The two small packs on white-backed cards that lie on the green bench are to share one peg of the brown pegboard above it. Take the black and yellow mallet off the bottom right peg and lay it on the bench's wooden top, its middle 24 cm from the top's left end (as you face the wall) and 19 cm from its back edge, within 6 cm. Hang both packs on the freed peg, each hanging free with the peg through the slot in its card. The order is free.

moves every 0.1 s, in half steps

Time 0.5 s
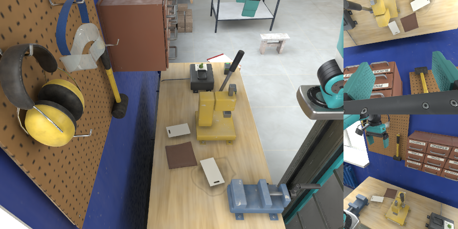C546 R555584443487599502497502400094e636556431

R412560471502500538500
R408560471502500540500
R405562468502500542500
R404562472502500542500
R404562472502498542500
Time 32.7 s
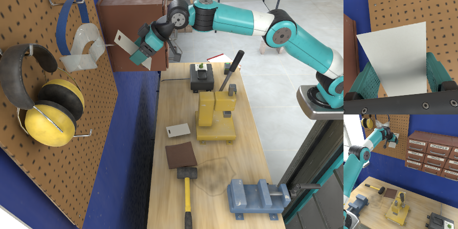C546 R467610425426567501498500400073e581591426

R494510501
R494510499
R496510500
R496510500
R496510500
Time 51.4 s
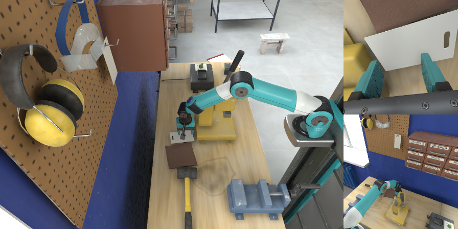C546 R512762464502599510400502499062e569662445

R501502490486400495514
R499504494490400497500
R500504496492402499512
R500504498496404500500
R500504500498408500504
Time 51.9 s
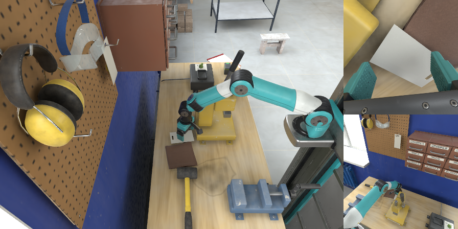C546 R512763461500600501441501419090e570662448

R500504500500416500500
R500502500500426500500
R500502500500440500500
R500502500500456500500
R500502500500478500500
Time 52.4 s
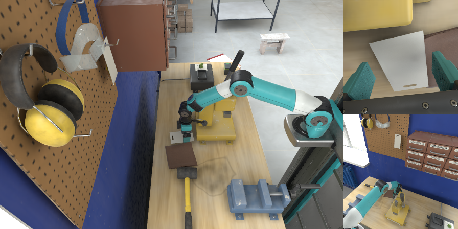C546 R512764461500600500509500400094e570663448

hold
hold
hold
R500504498500500500500
R500508498
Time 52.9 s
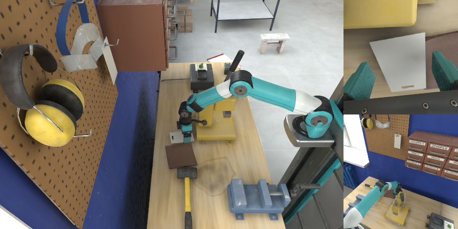C546 R512764461500600500512500401094e570663448

R500512498
R498512498
R498512498
R500510500
R500510500
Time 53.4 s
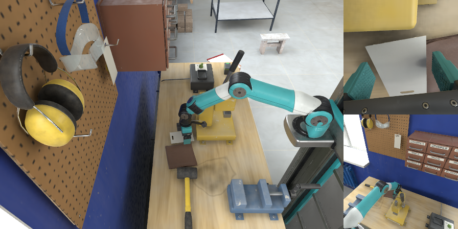C546 R512767461500600500512500401094e569666448

R500512500
R500512500
R500512500
R500508500
hold
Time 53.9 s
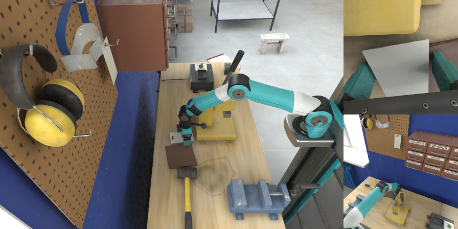C546 R512770461500600500512500401094e568668448

R500500500500500500497
hold
R500500500500500500497
hold
R500498500500500500497
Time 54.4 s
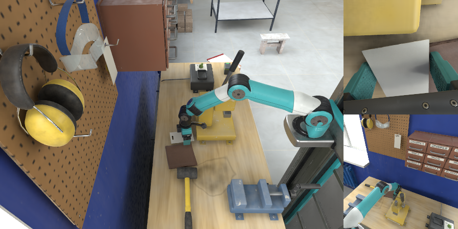C546 R512770461500600500512500401085e568668448

hold
R502500500500500500497
hold
R500500500500500500497
hold
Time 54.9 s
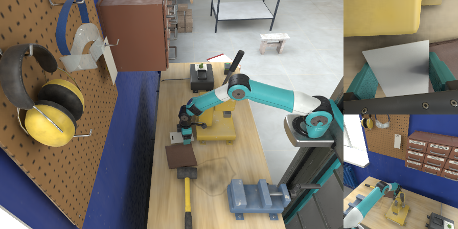C546 R512770461500600500512500401080e568668448

R500500500500500500497
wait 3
R501472494
R499444488
R494414475501500506500
R489404465501500510500
R485398450498502516500
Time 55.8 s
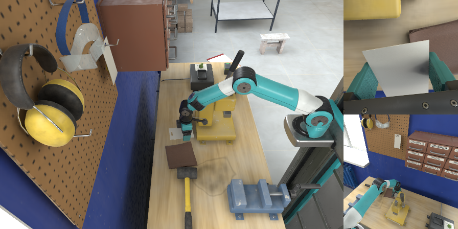C546 R511754456496600500512501401080e572655444

R480402442498504522500
R477402433497504526500
R476404437497504526500
R474402443497504526500
R471400449497504526500
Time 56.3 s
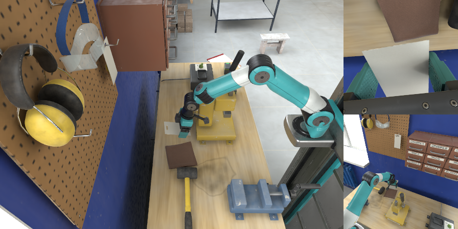C546 R504728440473596499508501400080e582636435

R466398456497504526500
R465396464499504526500
R460392474500504524500
R460390478498504524500
R460392482498504524500
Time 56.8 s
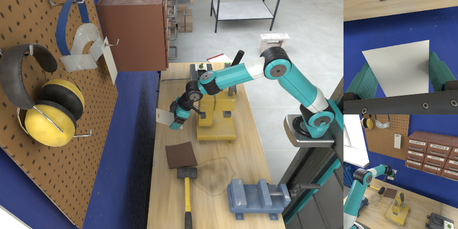C546 R494700431452588500503501400080e591626430

R460388482500502524500
R459390484500504524500
R459390486498504524500
R461390484498504524500
R463396484498504524500
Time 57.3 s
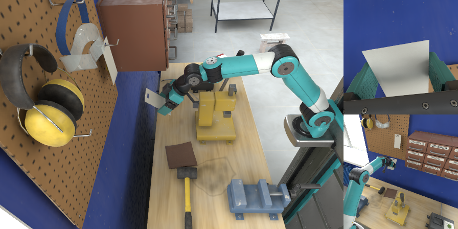C546 R484670427434575501500501400080e594622428

R467408485500502520500
R475432491501502514500
R486464495499500508500
R496488498500500504500
hold
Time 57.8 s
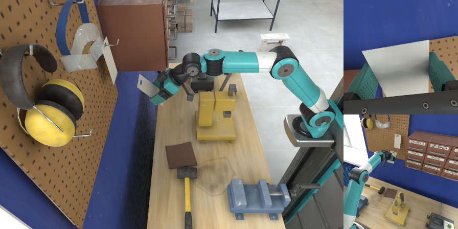C546 R478655425426567501498500400080e593623426

hold
hold
R500494500
R500482500e500484500
R500470500e500468500
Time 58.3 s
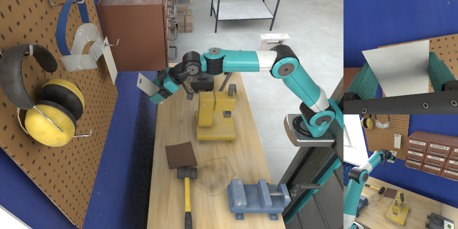C546 R478652425426567501498500400080e593622426

R502460500e502456500
R500452500e500456500
R500444500e500456500
R500446500e500456500
R500454500e500456500
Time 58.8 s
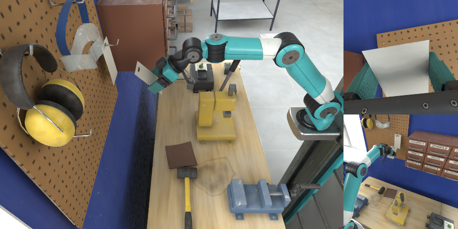C546 R478640425426567501498500400080e593610426

R500456500e500456500
R500456500e502456500
R502456500e502456500
R500456498e502458500
R500460498e500460500
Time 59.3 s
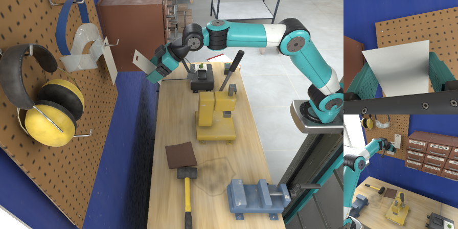C546 R478627425426567501498500400080e593599426

R500460500e500460500
R502460500e502458500
R500458500e500458500
R500456500e500458500
R500460500e500460500
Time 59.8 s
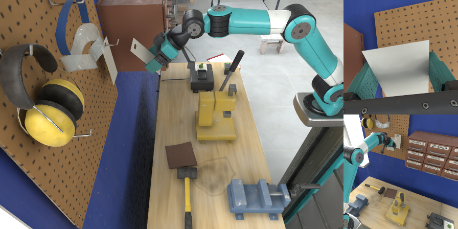C546 R478618425426567501498500400080e593588426

R500460500e500458500
R500462500e500456500
R500470500e502456500
R500482500e502472500
hold
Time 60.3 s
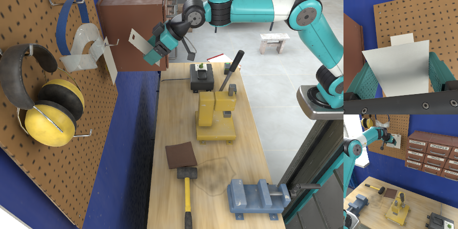C546 R478609425426567501498500400080e593577426

hold
hold
hold
hold
R478498500
R454498499
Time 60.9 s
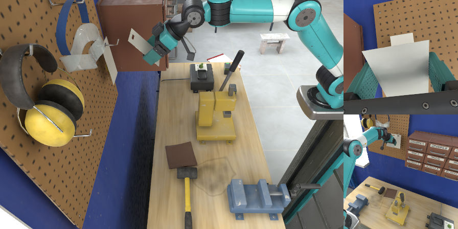C546 R477609425426567501498500400080e592579426

R444502500
R454498501
R474498501
R490500501
hold
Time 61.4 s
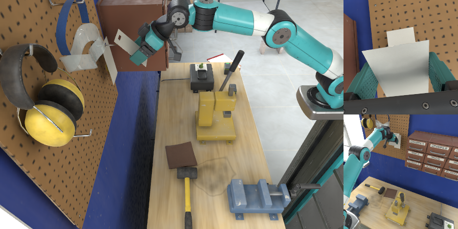C546 R467609425426567501498500400080e580591426

hold
hold
R498502500500500502500
R496506502498500502500
R496508502
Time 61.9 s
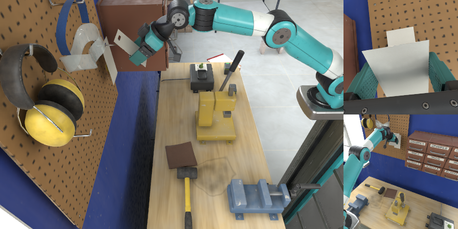C546 R466610425425567501498500400080e580591426

R496510502
R494510499
R494510499
R496508500
R496508500
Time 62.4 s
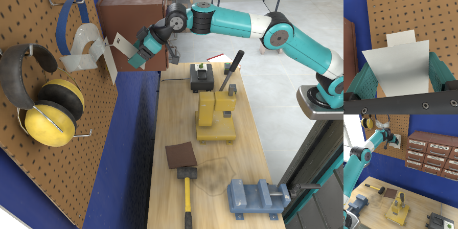C546 R465613425425567501498499400080e579593426

R498506500
hold
hold
hold
R494506501501500508500
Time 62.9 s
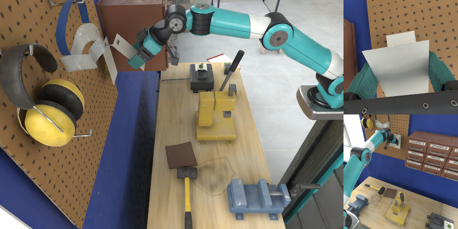C546 R465613425425567501498499400080e579593426

R488512501500500516500
R484516500500500520500
R480514500500500524500
R476512500501500530500
R474510499501502534500
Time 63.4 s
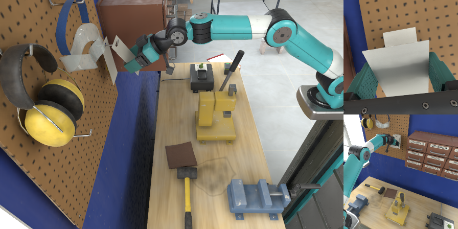C546 R460617426414550501498499400080e581591426

R472506499500500538500
R468506501500500538500
R466506503500500538500
R468502499500500536500
R476502500501500530500
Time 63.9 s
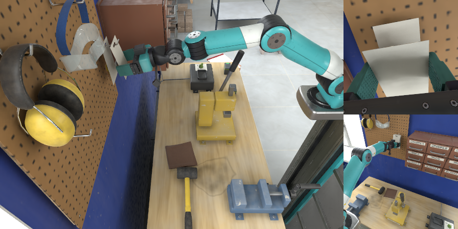C546 R451619426402518502498499400080e577596426

R482500500500500522500
hold
R498500500500500504500
hold
hold
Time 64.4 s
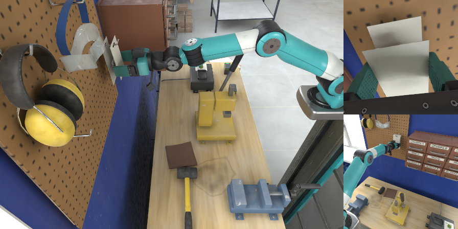C546 R449619426400508502498499400080e575599426

R500500500500500500514
hold
hold
hold
R502500500
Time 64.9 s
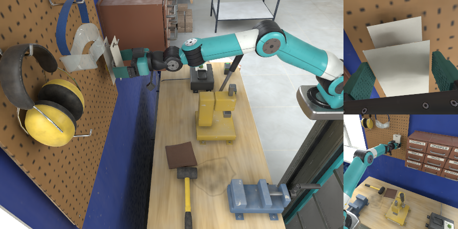C546 R449619426400508502498499400094e575599426

R518502500
R540502500
R564504498
R581508498
R585508498
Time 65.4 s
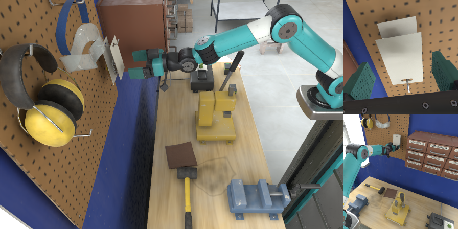C546 R464620425400508502498499400094e584587426

R581506498
R562506498
R546504499
R522504500
hold
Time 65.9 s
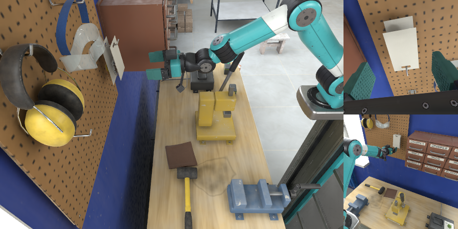C546 R476621425400508502498499400094e593577426

hold
hold
hold
hold
hold
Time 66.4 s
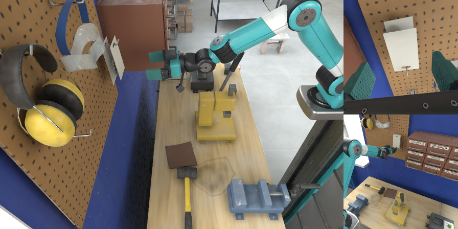C546 R476622425400508502498499400094e593577426

hold
hold
